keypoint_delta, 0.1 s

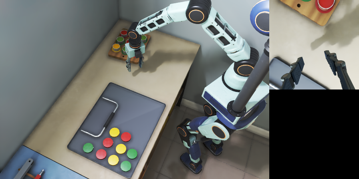R 2 1194 993, 0 100 1, 91 0 42, 62. Base. Camera 2072, 0 82 57, 100 0 0

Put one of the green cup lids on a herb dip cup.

R499500448500500498500500498
